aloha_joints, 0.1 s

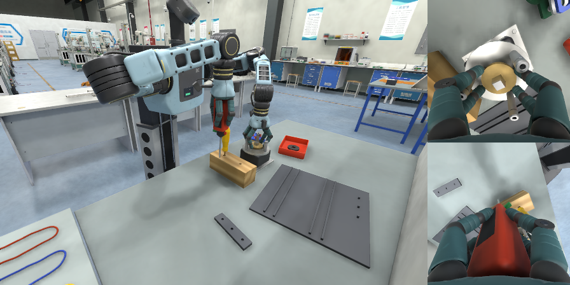R joints 108 65 -85 125 -71 102 112, 369 -224 256, 0 1 -100, -65 76 1, 16, tips 20 -15 129, 19 17 130, -19 19 131, -19 -17 130. L joints 107 10 -116 90 -72 68 112, 449 -7 95, 0 0 -100, 77 64 0, 44, tips 19 31 131, 19 -30 131, -19 -31 131, -19 31 131. Torso joints 668. Base. Camera 610 -782 476, -39 81 -44, 90 44 2
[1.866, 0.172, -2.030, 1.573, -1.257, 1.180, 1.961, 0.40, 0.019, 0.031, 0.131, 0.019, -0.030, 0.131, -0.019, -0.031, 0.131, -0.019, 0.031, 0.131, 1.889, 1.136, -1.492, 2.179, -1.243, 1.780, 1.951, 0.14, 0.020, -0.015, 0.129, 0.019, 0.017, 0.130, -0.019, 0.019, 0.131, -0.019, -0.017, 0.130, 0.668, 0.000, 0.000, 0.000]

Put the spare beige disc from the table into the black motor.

[1.898, 0.184, -2.006, 1.582, -1.232, 1.214, 1.954, 0.49, 0.019, 0.038, 0.131, 0.019, -0.038, 0.131, -0.019, -0.038, 0.131, -0.019, 0.038, 0.131, 1.891, 1.135, -1.490, 2.178, -1.240, 1.782, 1.952, 0.01, 0.018, 0.012, 0.114, 0.019, -0.024, 0.101, -0.019, -0.024, 0.100, -0.018, 0.024, 0.100, 0.668, 0.000, 0.000, 0.000]
